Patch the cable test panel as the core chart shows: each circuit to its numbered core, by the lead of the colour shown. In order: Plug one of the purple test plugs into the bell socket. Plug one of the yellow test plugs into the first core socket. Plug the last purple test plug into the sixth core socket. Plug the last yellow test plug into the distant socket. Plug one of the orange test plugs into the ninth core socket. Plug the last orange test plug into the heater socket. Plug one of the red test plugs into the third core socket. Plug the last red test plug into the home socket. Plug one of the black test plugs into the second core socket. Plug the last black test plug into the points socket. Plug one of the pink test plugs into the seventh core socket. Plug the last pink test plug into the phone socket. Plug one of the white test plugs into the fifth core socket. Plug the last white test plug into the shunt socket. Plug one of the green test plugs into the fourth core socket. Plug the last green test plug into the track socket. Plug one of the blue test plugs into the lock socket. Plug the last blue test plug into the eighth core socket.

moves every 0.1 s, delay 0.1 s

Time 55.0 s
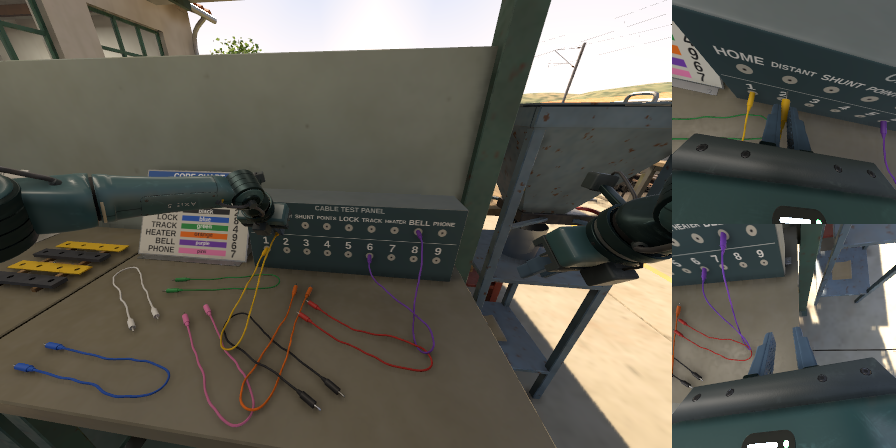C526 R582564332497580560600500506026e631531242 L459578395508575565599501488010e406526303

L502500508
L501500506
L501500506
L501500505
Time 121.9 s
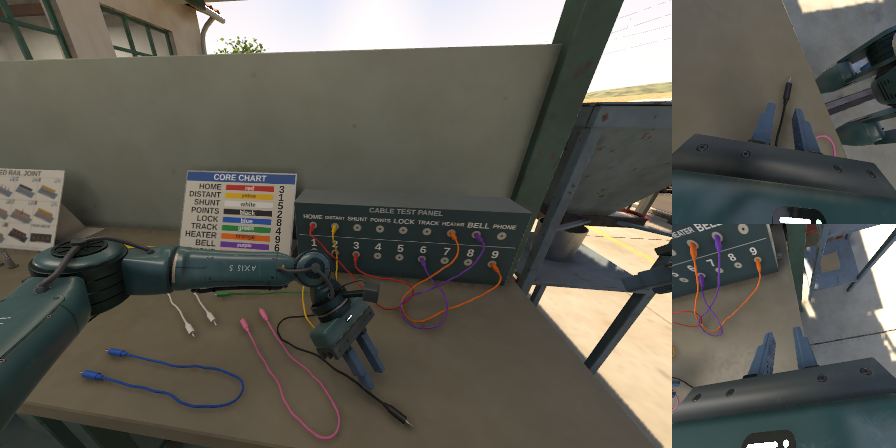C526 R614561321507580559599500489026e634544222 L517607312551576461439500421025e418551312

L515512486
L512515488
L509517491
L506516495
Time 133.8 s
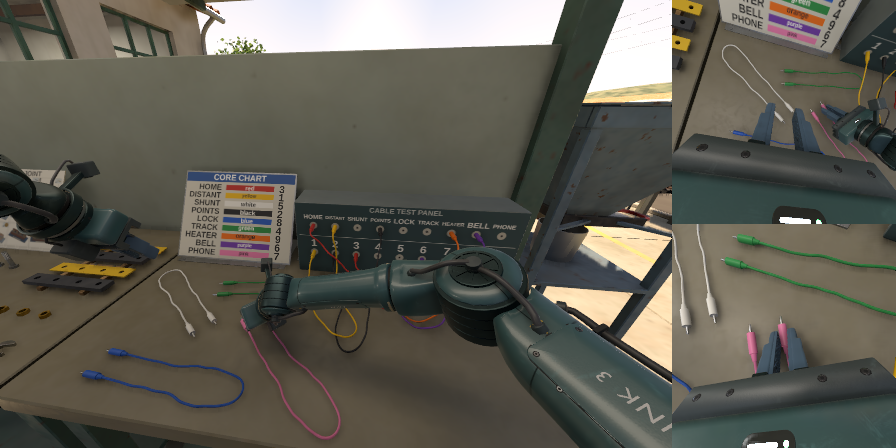C526 R453616357460576552579500561011e540548301 L409563344508579561599499488025e367546252

hold
R502490501
R504478500499501500500
R513465494499504500500
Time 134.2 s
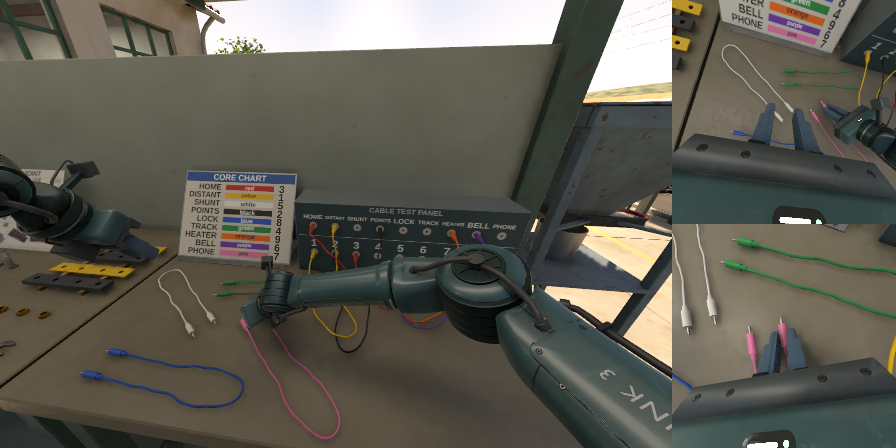C526 R453613357461576552579500561011e540547301 L409563344508579560599499488025e367546252

R525458487500508500500e525460500
R537460483501510500500
R546467482500512500500
R554474484500513500500
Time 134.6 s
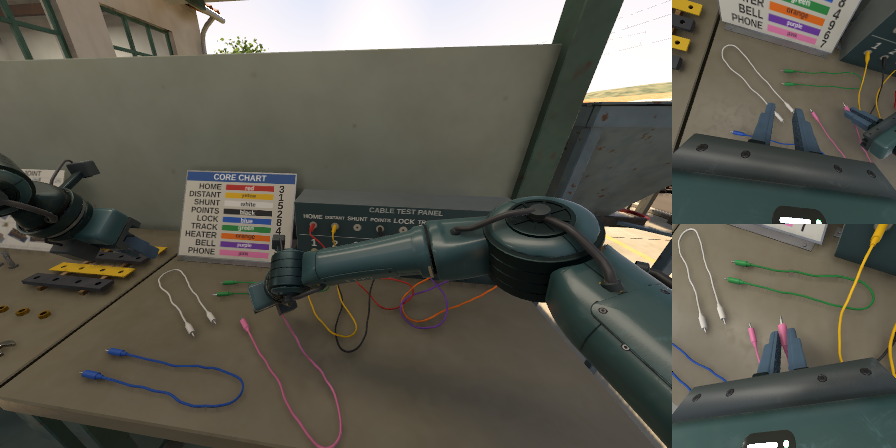C526 R465598352467576556586500551011e550533301 L409563344508579561599499488025e367546252

R558482487500513500500
R562488489500513500500e546480489
R562493490500513500500e544484487
R563496491500513500500e544489485
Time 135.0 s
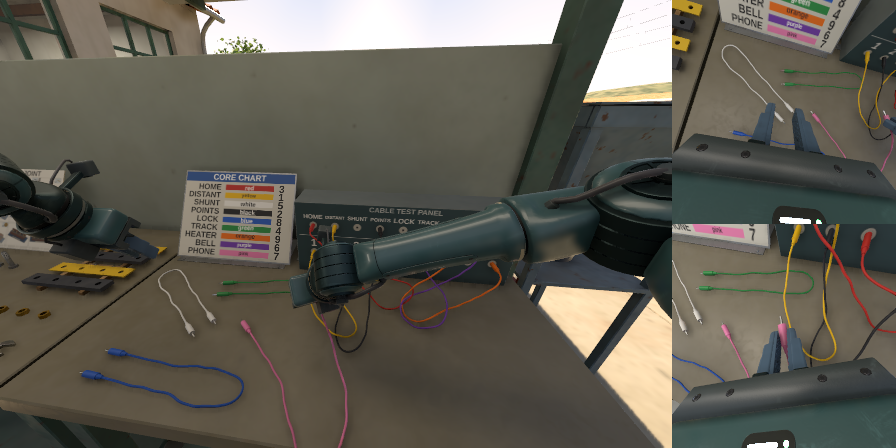C526 R489590346477576561594500535011e568523298 L409563344508579561599499488025e367546252

R564498492500513500500e545493483
R564499493500513500500e544496481
R563499493500512499500e543497478
R564500493500512499500e543499475
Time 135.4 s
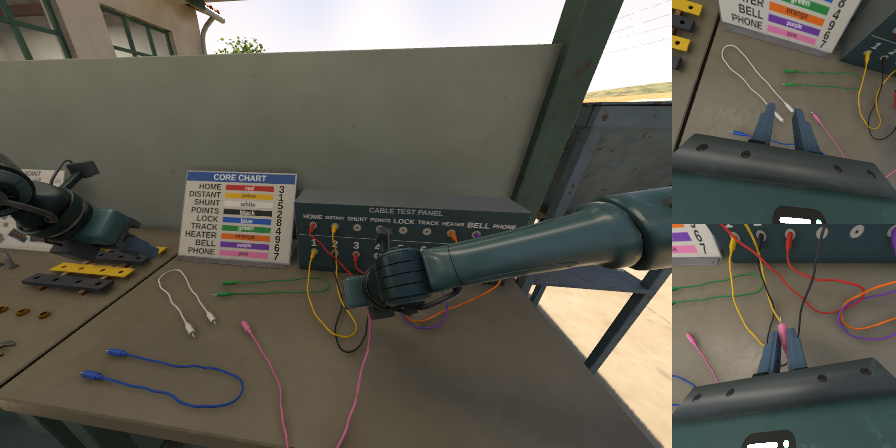C526 R516589343488575565598500517011e587520291 L409563344508579561599499488025e367546252

R563501494500512500500e541501473
R564503495500513500500e540504471
R564504496500512499500e537507470
R562506498500511499500e535510469
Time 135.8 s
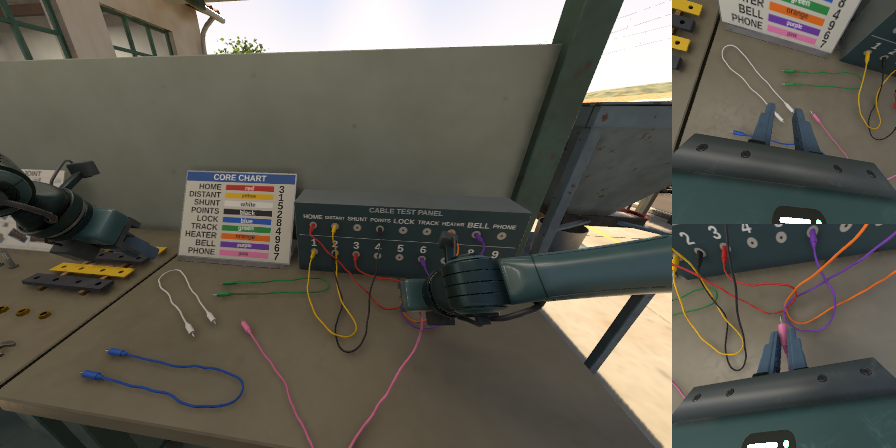C526 R542590341500575566600500500011e605520280 L409563344508579561599499488025e367546252

R561509503500510500500
R555515514500506500500e527524476
R547519527500503499500e517524488
R532515542e500514506
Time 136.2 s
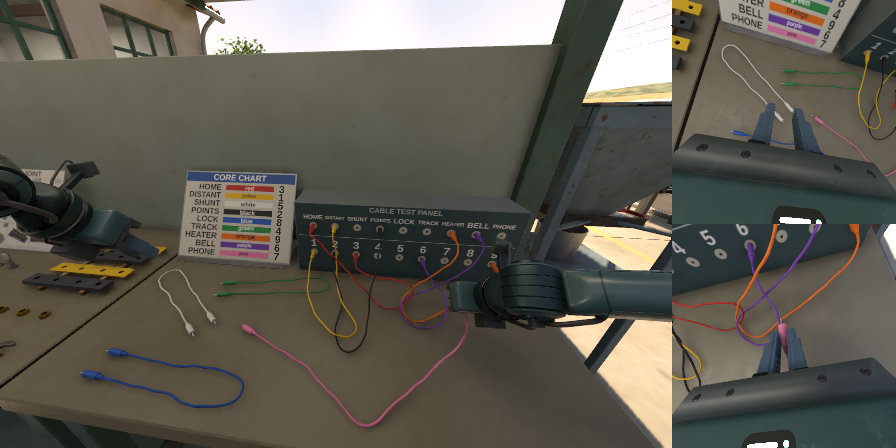C526 R566595345508575566599500489011e619527267 L409563344508579561599499488025e367546252

R517508552e486504521
R507503552e480502527
R504500545e481502524
R502499533e485501517
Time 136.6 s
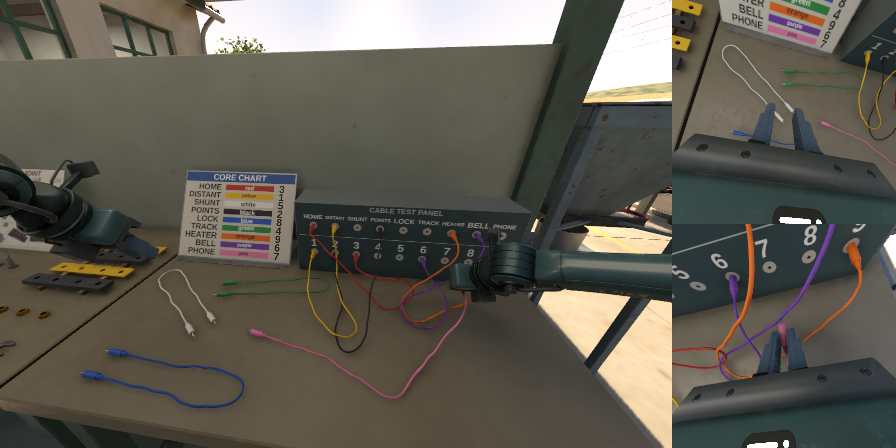C526 R574598365509575565599499488011e615531273 L409563344508579561599499488025e367546252

R501498522
R500499511
hold
hold
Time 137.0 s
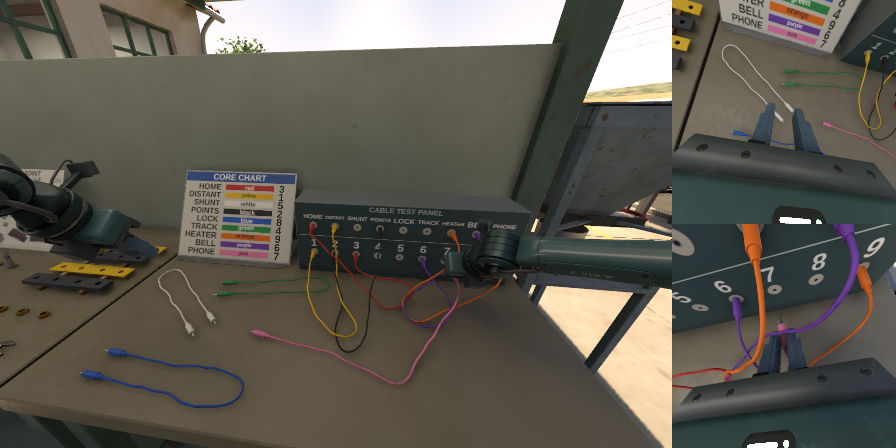C526 R575598373508575566599499488011e611531279 L409563344508579560599499488025e367546252

hold
hold
R500501509
R501503518
R501503521
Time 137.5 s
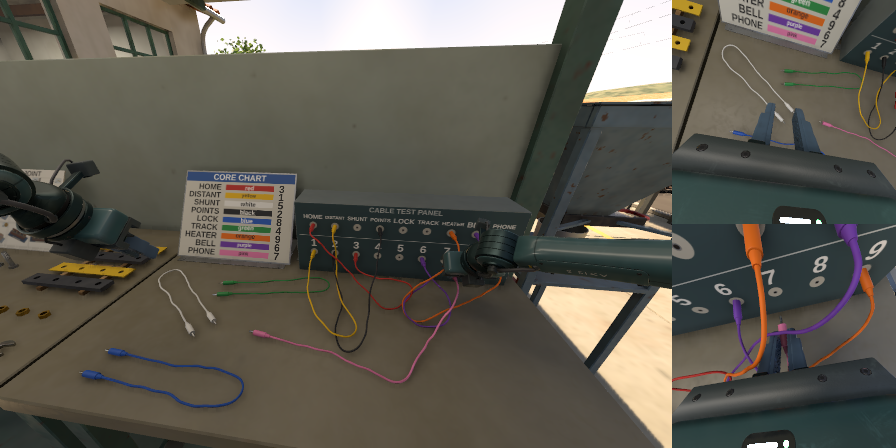C526 R575598376509575566599499488011e610532280 L409562344508579561599499488025e367546252

R502502519
R501500515
R501500512
R501500509
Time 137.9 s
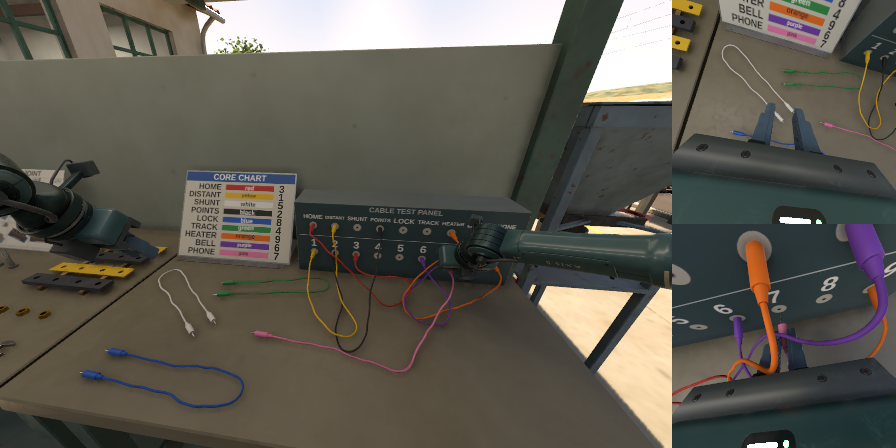C526 R575599383509575566599499488011e606534284 L409563344508579561599499488025e367546252

R502500506
R501499505
R501499505
R500500504
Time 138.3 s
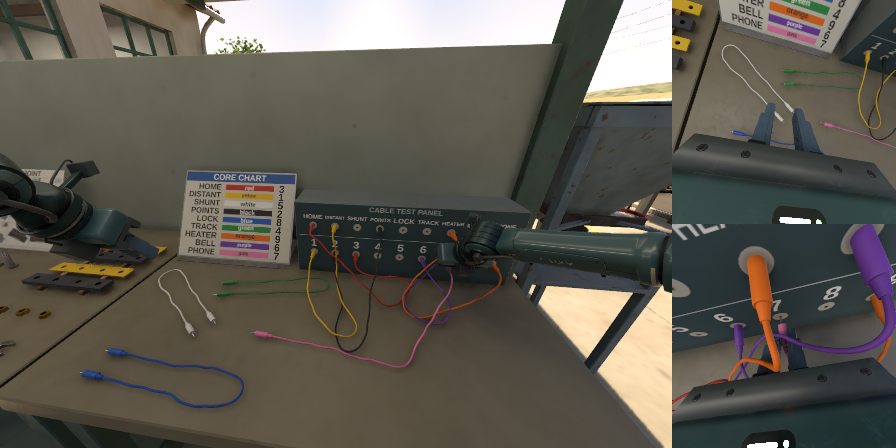C526 R575599385509574566599499488011e604535285 L409563344508579561599499488025e367546252

R500500502
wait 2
R500500505
R501500508
R501500510
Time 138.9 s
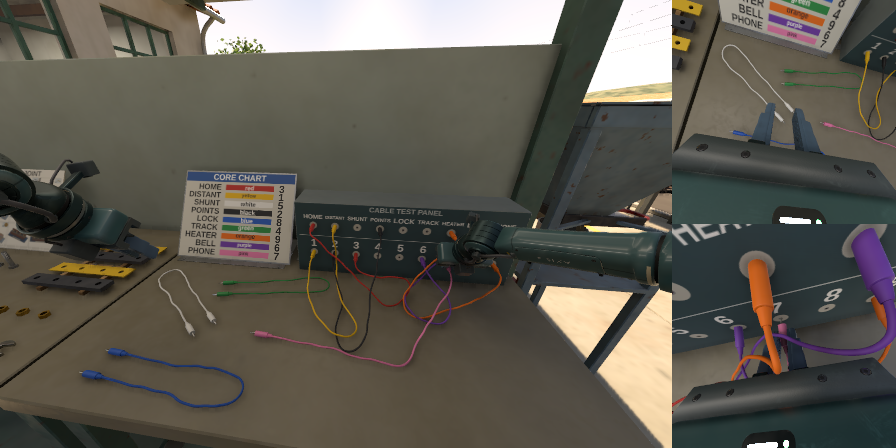C526 R576599386509575566599499488011e603535286 L409562344508579561599499488025e367546252

R501500510
R502500512
R502500513
hold
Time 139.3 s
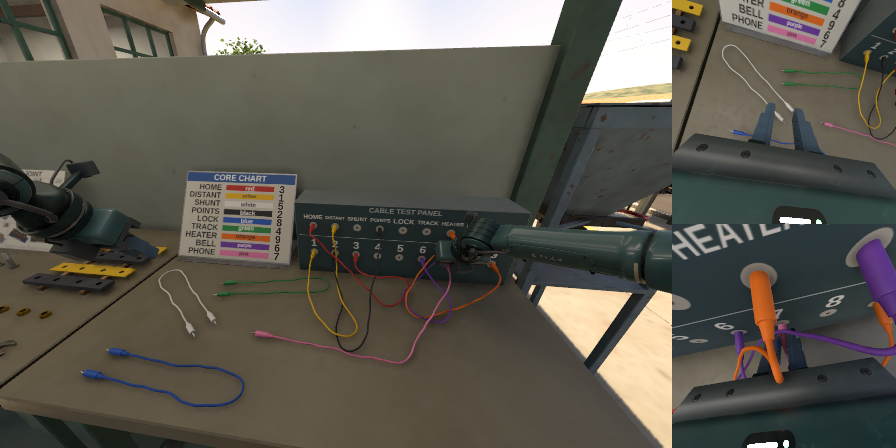C526 R576599389509575566599499488011e602536288 L409562344508579561599499488025e367546253

hold
hold
R501500507
R501500504e499496500
R500500502
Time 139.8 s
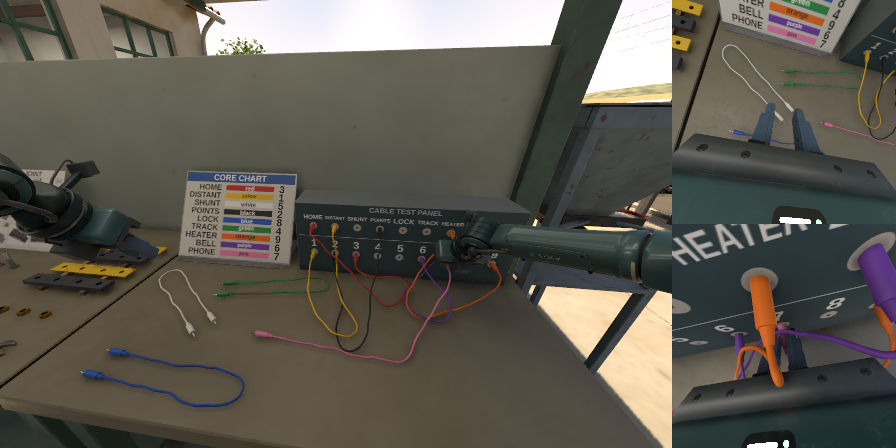C526 R576599389509575565599499487011e602536288 L409562344508579561599499488025e367546253

R500500500500500500521
hold
hold
hold
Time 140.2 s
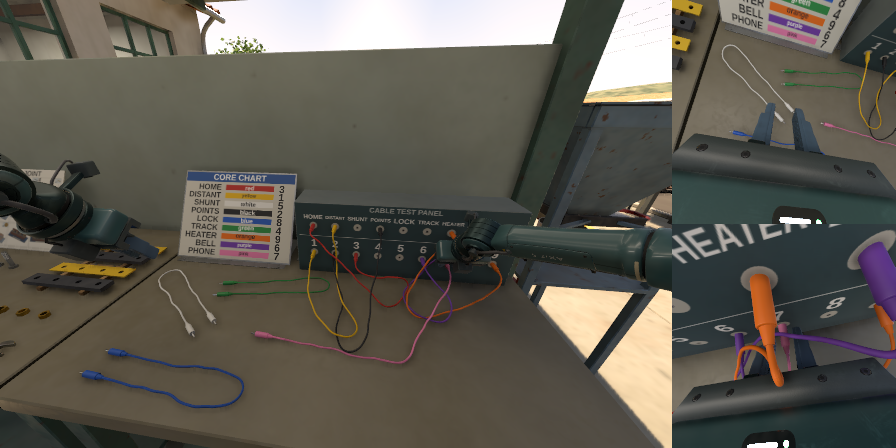C526 R576599388509575566599499487029e602535287 L409563344508579561599499488025e367546252

R499499498500499500494
R498495487500499501500
R497490473
R495485457
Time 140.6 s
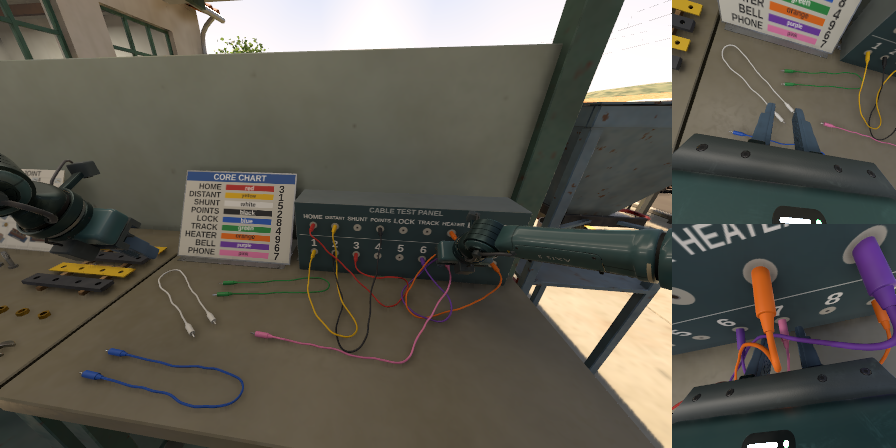C526 R575597385508575566599500488032e603534286 L409563344508579560599499488025e367546252

R492483448
R486483445499497500500e524486469
R479486446499494500500e521489471
R468491451499489500500e514492479
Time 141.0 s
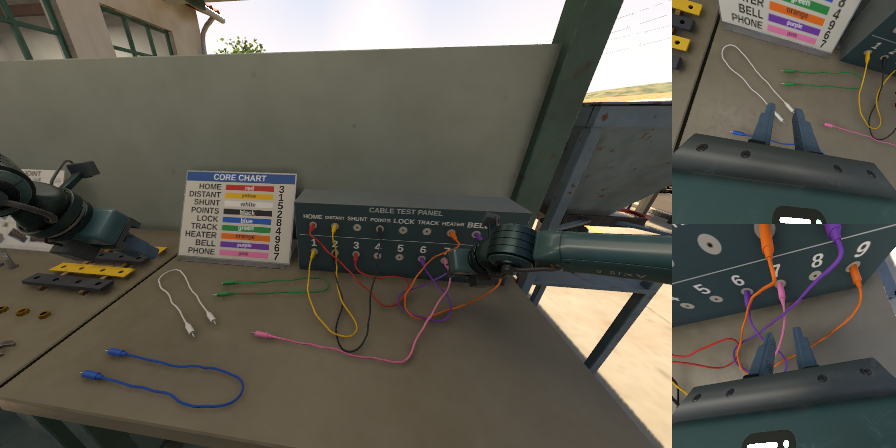C526 R571590364506575566600500491026e614528274 L409563344508579560599499488025e367546252

R458496455499484500500e508494487
R451501463499481500500e501496497
R445503468499478500500e495497505
R442503474499477500500e491496511
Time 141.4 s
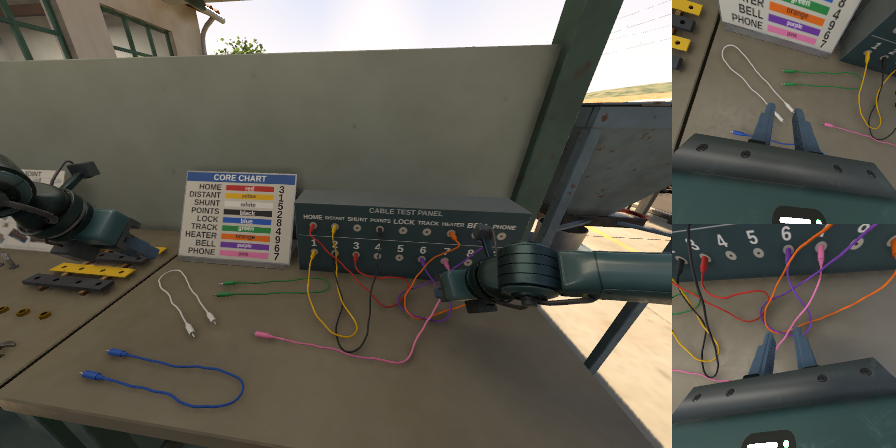C526 R554589346491575566599500514026e618526268 L409563344508579561599499488025e367546252

R440502477499475500500e485495516
R440502482499475500500e481494520
R438501485500474500500e476493523
R438500489500474500500e472493524
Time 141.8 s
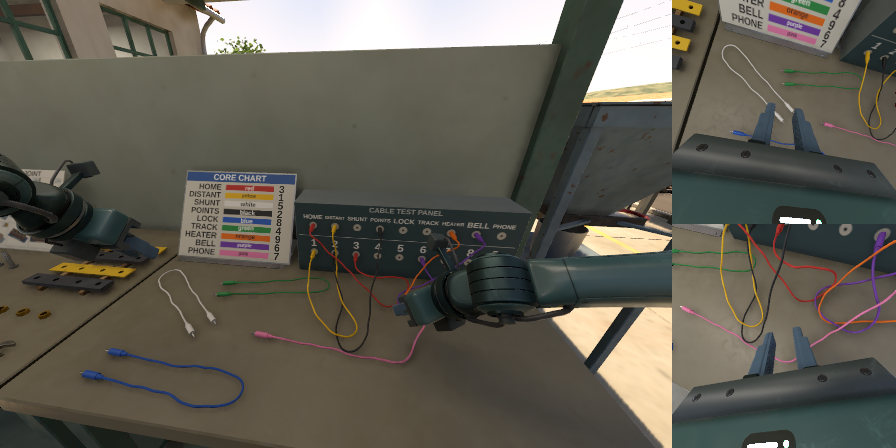C526 R529590337469576558588499548026e612524275 L409563344508579561599499488025e367546252

R437500491499473500500e467493525
R437501495499473500500e463495526
R439503499499473500500e461499526
R439507504500473500500
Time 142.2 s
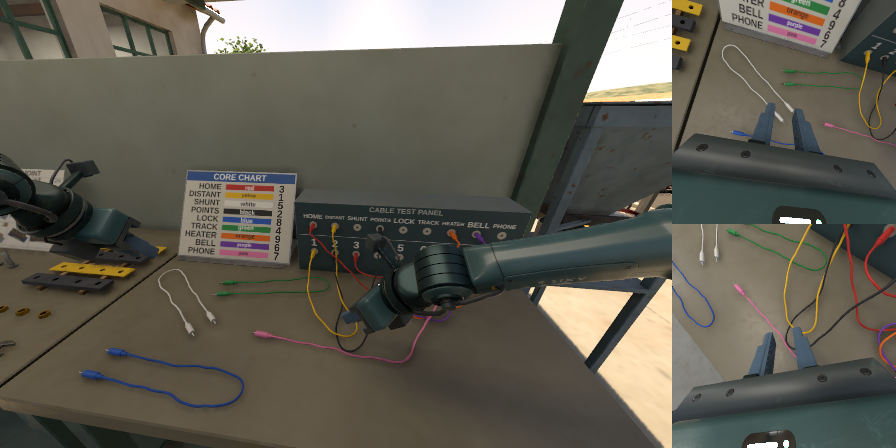C526 R502590333450576541563500577026e598520285 L409562344508579561599499488025e367546252

R440510509500473500500
R444514514500474500500
R449518516500477500500
R460524513500483500500
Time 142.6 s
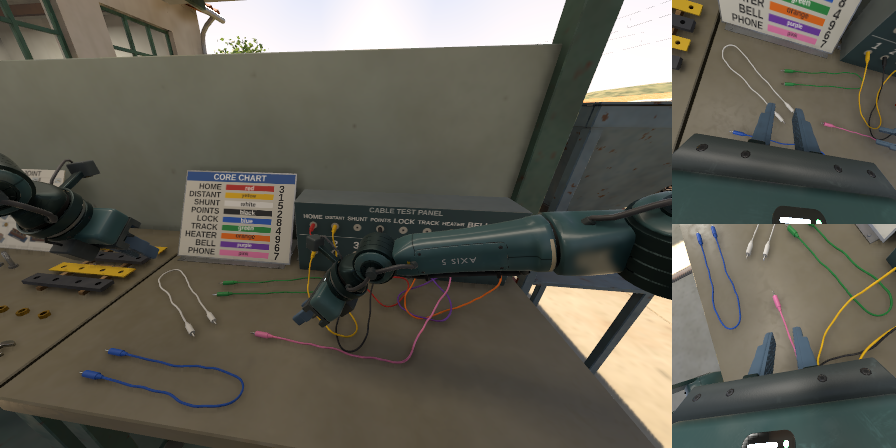C526 R478594338439576520530500595026e581530297 L409563344508579561599499488025e367546252

R472526509500489500500
R485522505
R493516502
R498509501
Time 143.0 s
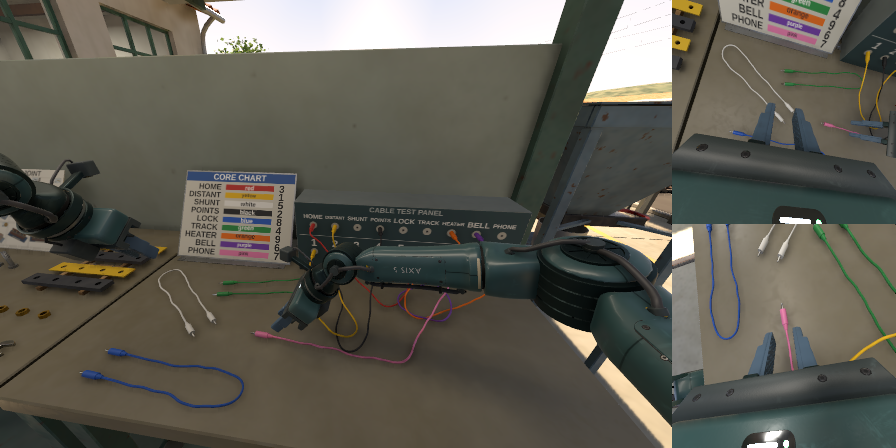C526 R467604341436576511517500599026e568544302 L409563344508579560599499488025e367546252

R500504501500500500500
hold
hold
hold
R493504501
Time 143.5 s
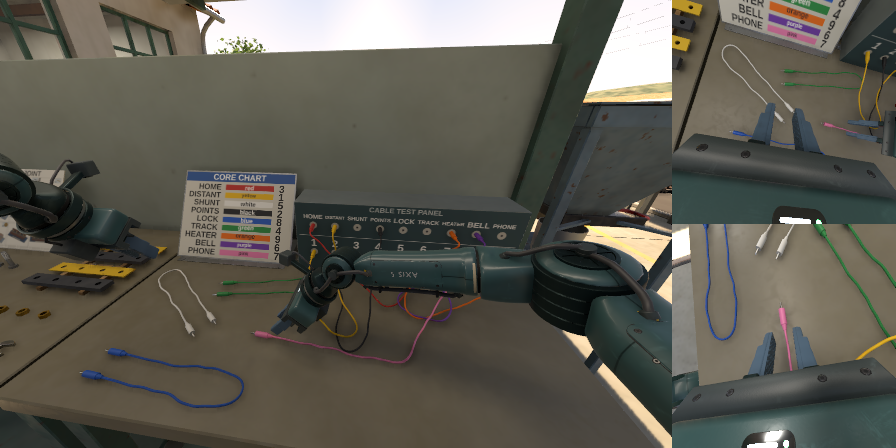C526 R467605341436576511517500599026e568546302 L409563344508579561599499488025e367546252

R486508502
R481512502499501500500
R481513503
R484515502
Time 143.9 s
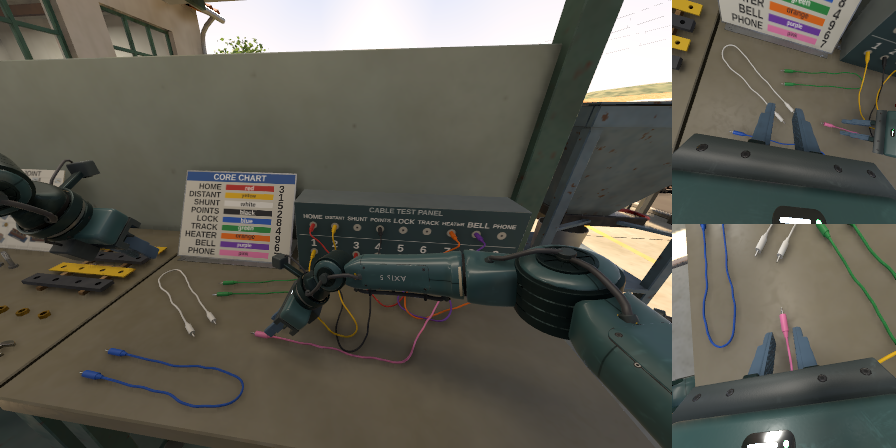C526 R462608342436576511518500598026e563548303 L409563344508579560599499488025e367546252

R488516501
R493515501
R496512501
R498506501
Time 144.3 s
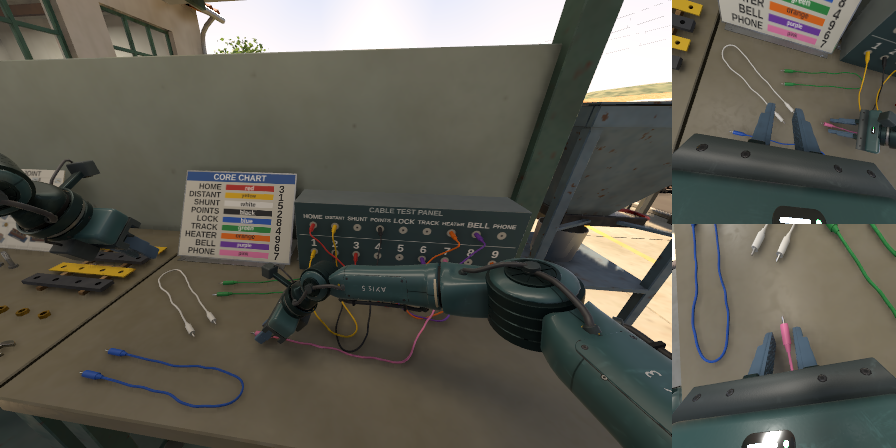C526 R457615342436576511518501598026e556553303 L409563344508579561599499488025e367546252

hold
R499502500500500499500
hold
hold
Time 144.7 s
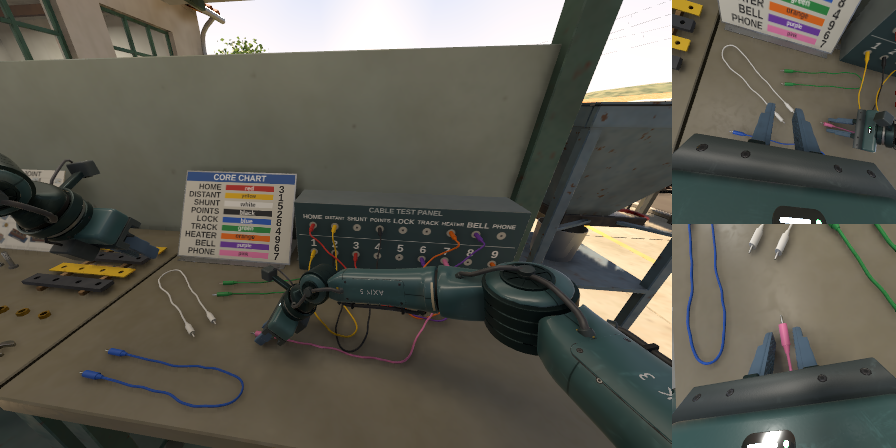C526 R456616343437577512518500598025e556554303 L409563344508579561599499488025e367546252

R499502500500500500474
hold
hold
hold
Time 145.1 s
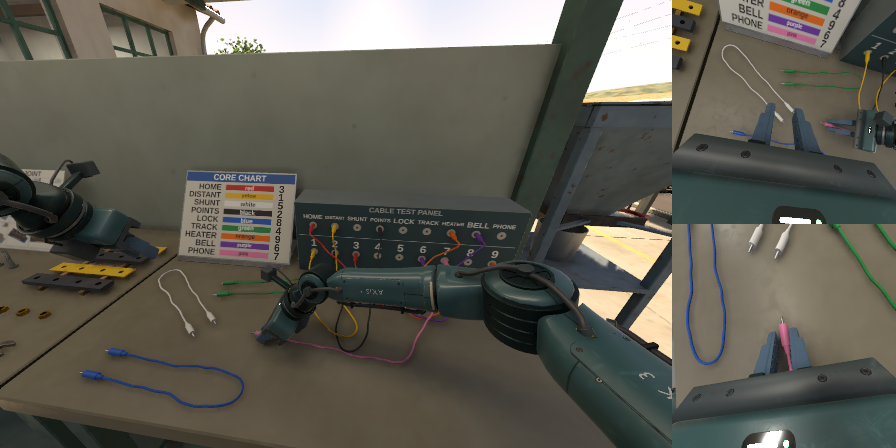C526 R456616343437577512518500598012e555554303 L409563344508579561599499488025e367546252

hold
hold
R501491500
R505479500500502500500
R519467500500506500500
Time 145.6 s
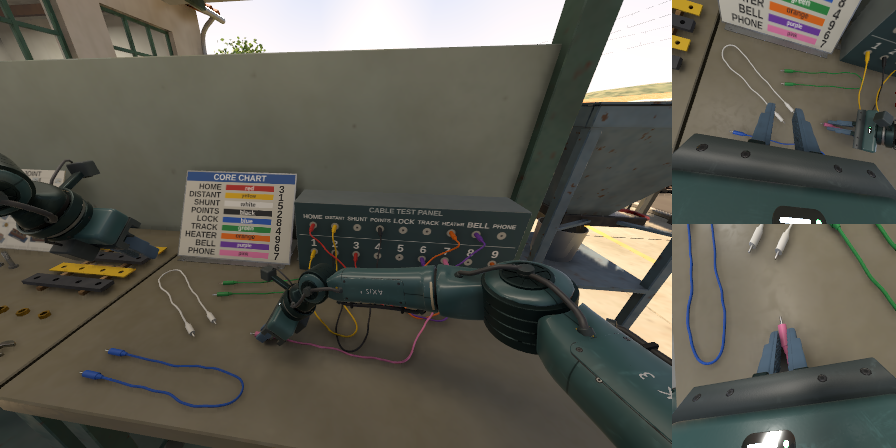C526 R456615342437577511518500598011e556553303 L409563344508579561599499488025e367546252

R536463498500510500500
R549464498500514501500e544452491
R555468497500516501500e546451485
R558475497500517500500
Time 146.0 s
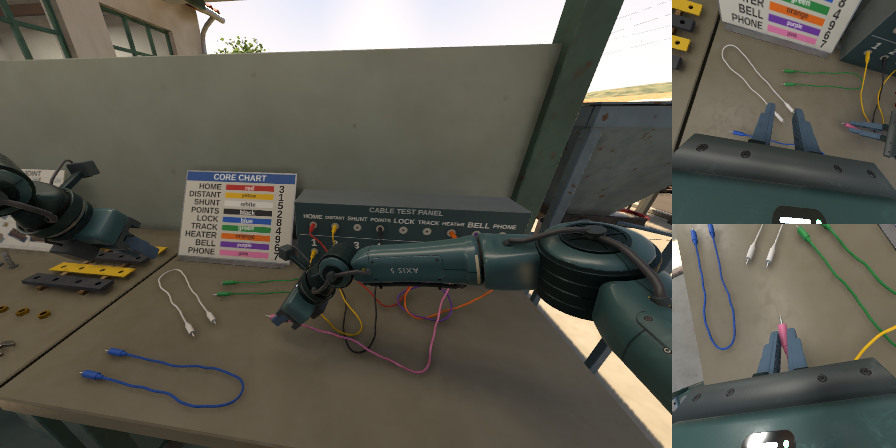C526 R470600342439576520532500595011e569537301 L409563344508579561599499488025e367546252

R561480497500517500500
R563484498500517500500
R563487498500517500500
R564490498500517500500e541484468
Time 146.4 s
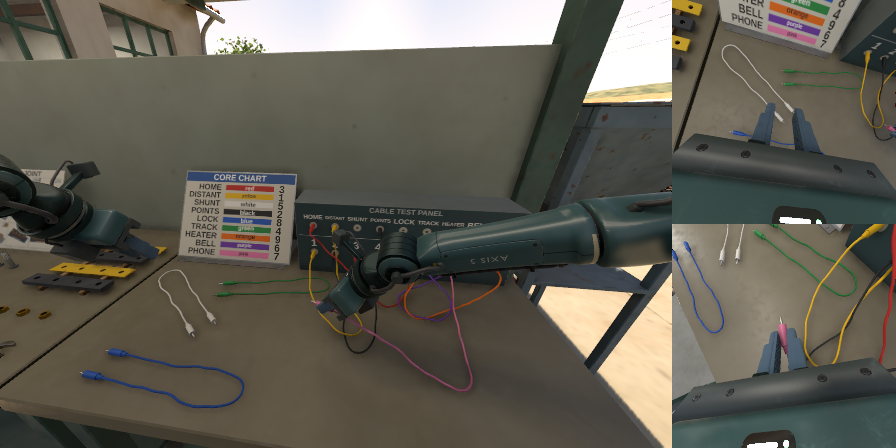C526 R495592341445576535553500585011e588522291 L409563344508579561599499488025e367546252

R565491497500517500500e541489466
R564492498499517500500e540496465
R565493499500517499500e543509464
R565493500500517499500
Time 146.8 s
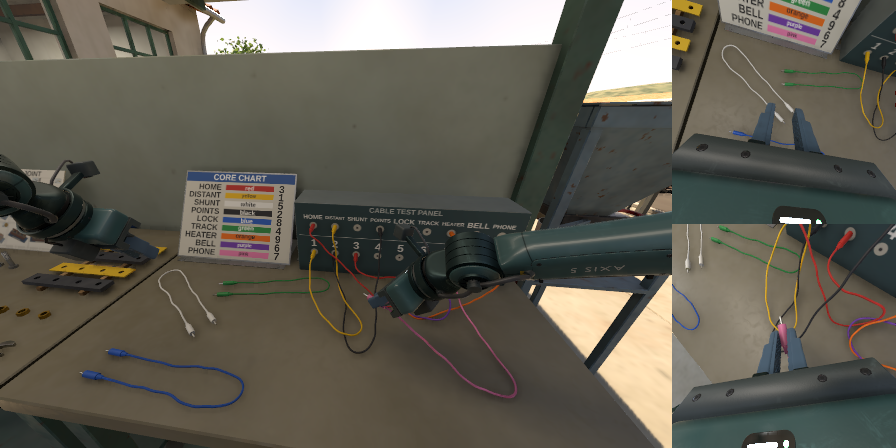C526 R521587340454576547572501569011e606517277 L409563344508579561599499488025e367546252

R565493500500517500500e537518461
R565492501500517500500e533519460
R565491502500517500500
R565490504500517500500
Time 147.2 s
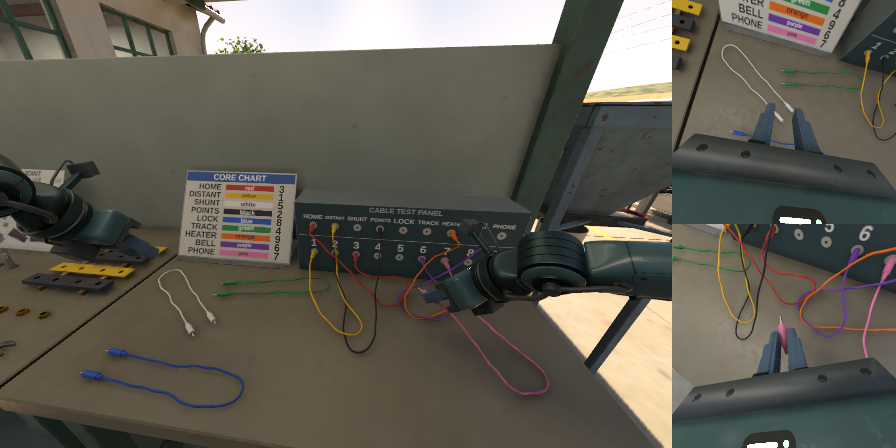C526 R548584340467575557587500549011e622524261 L409563344508579560599499488025e367546252

R563490505500517499500
R563489508500517499500
R563488511500517500500
R562489516500518500500
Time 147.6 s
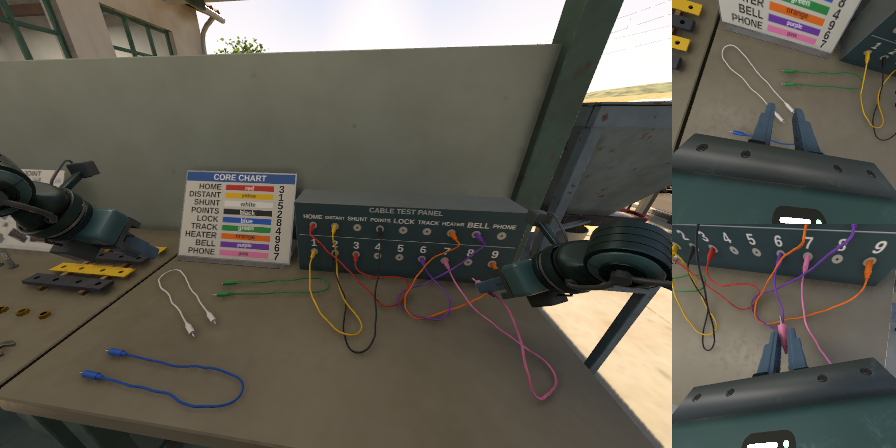C526 R575579342482575563596500527011e629530247 L409563344508579561599499488025e367546252

R558489523500518499500
R548491536500518499500
R536493547501517500500
R523499549501513500500
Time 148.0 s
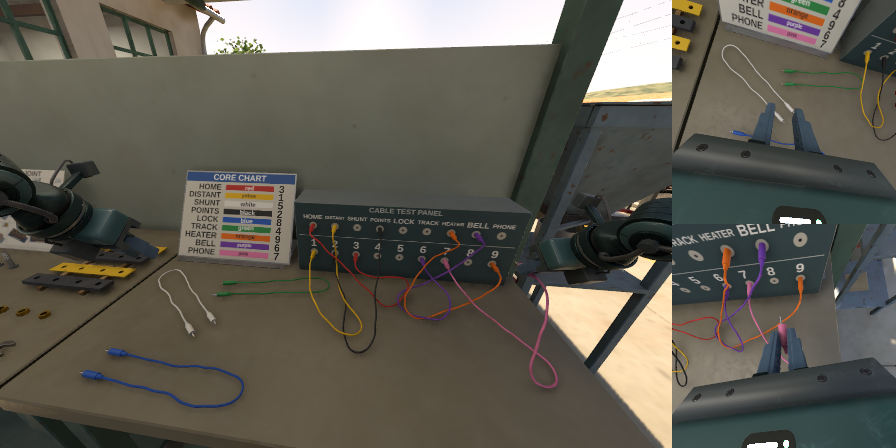C526 R599575352499575566600500502011e629531247 L409563344508579561599499488025e367546252

R513505544501508499500
R506508533
R502507523
R499504512500500500500
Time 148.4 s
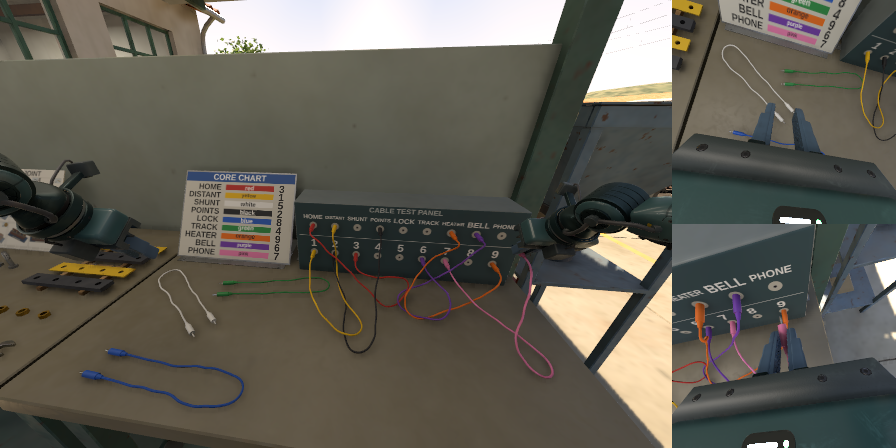C526 R606576370508575565599500488011e623529262 L409563344508579561599499488025e367546252

R499502504
hold
hold
hold
R501498505
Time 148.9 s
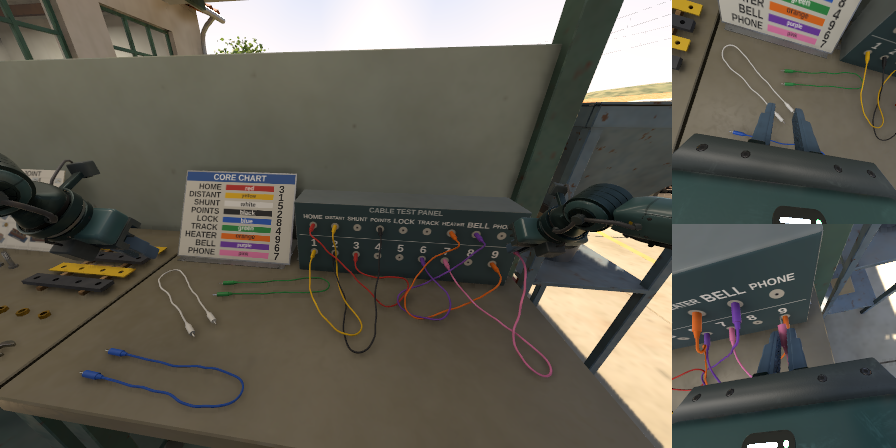C526 R606577373508575565599500488011e621529265 L409563344508579561599499488025e367546252

R502497511
R502497514
R501499512
R502499510
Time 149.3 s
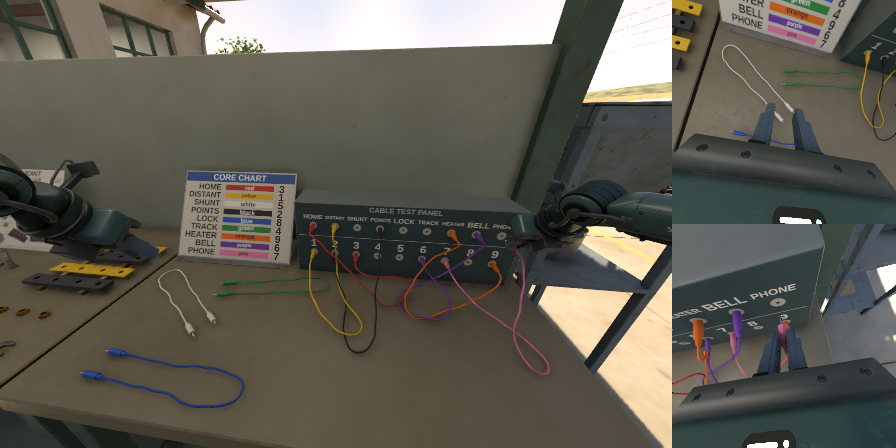C526 R607577377508575565599500488011e619529267 L409563344508579560599499488025e367546252

R501499508
R501500507
R500500506
R501500505
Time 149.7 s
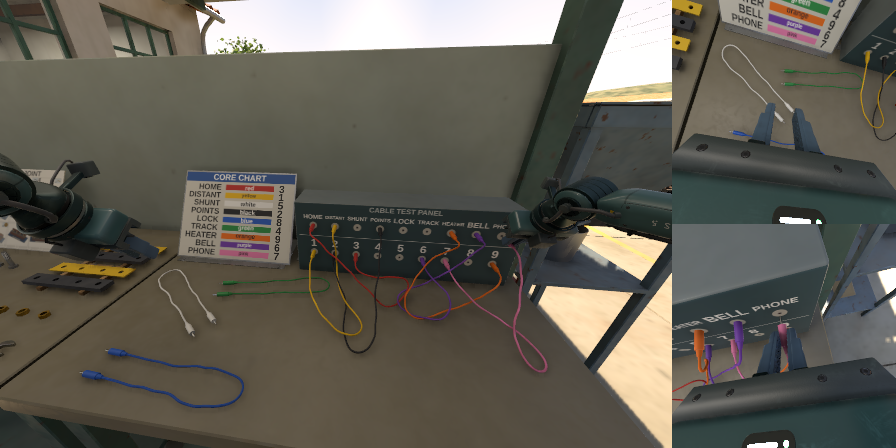C526 R607576380508575565599500488011e617530270 L409563344508579561599499488025e367546252

R501499505e496497504
hold
hold
R500500501
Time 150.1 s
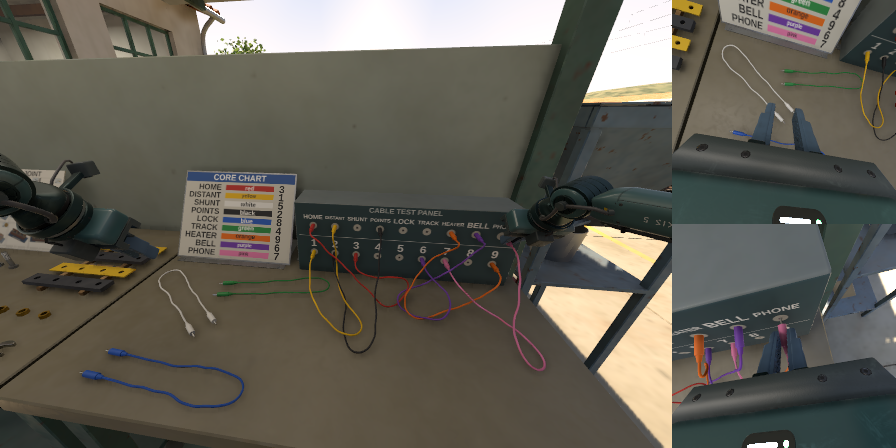C526 R608576382508575565599500488011e616529272 L409563344508579561599499488025e367546252

hold
R500500502
R500500505
R501500508
R501500510
R501500510
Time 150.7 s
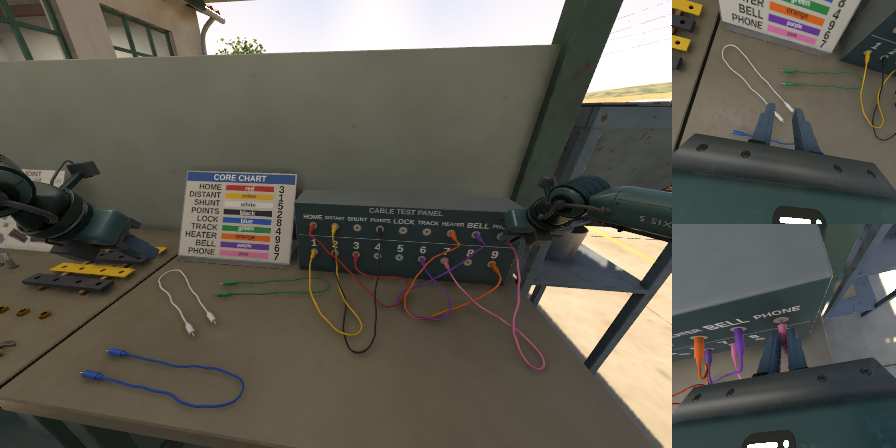C526 R608576383508576565599500488011e615529273 L409563344508579561599499488025e367546252

R501500512
R502500513
hold
hold
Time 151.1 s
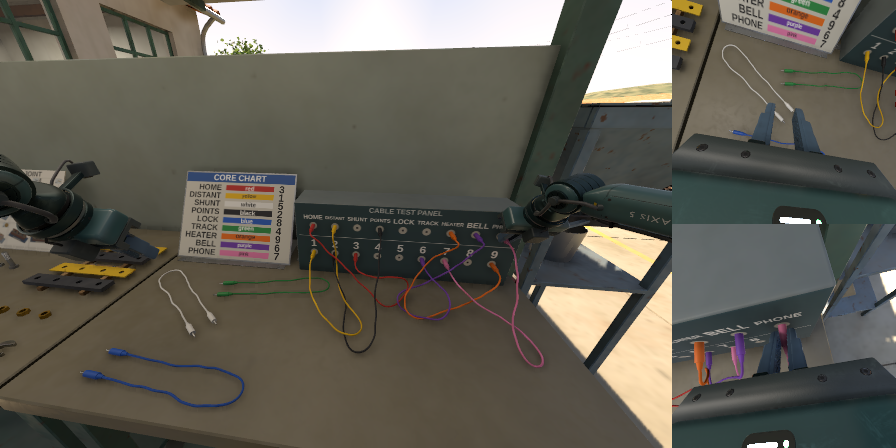C526 R608576385508577564599500488011e613530276 L409563344508579561599499488025e367546253

hold
R501500506 L501503502500508501500
R500500504 L501506502500516501500
R500500501 L501508501500524500500
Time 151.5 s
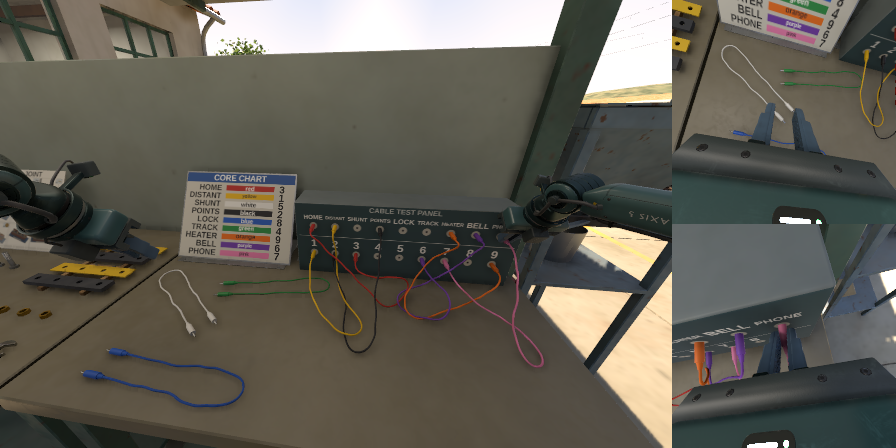C526 R608576385508577564599500488011e613530276 L410563344510579560599500484025e367547252

R500500499502500500515 L501509500501530500500
L500509499501533499500
R499499497 L500509498501534499500
R498491488 L500509498501534499500
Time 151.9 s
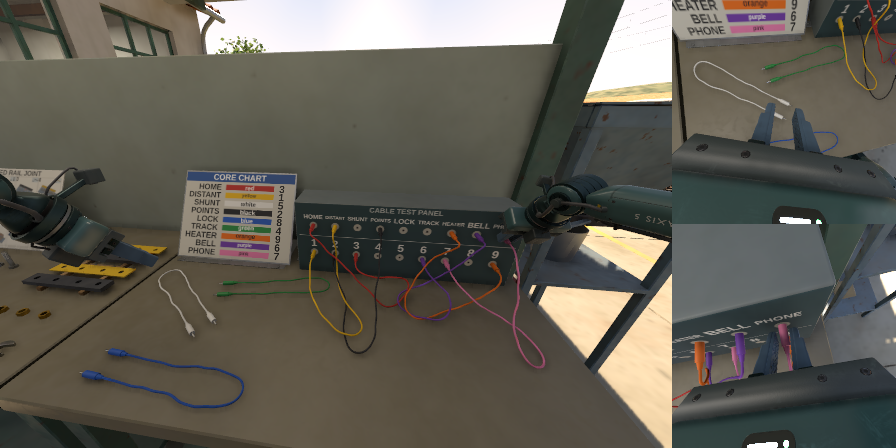C526 R608576384508575565599500488022e615530274 L410566343533579552585500447025e366550249

R497481476 L500509498501534500500
R493473462500499500500 L500509497501534500500
R488473452499498500500 L500509497501534499500
R478481447498496500500e520493458 L499510497501535499500
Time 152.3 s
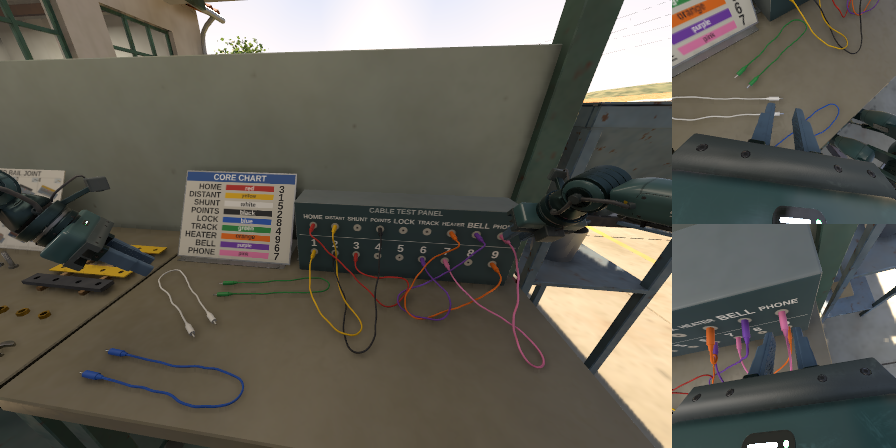C526 R606570375508575566599500489026e620527266 L410570342554578531550499413025e367545254

R470492446497494500500e516497463 L499510497501534499500
R465499446497493500500 L499510497501534500500
R464500446497492500500 L499510498501534500500
R468499452497493500500 L499508498500532500500
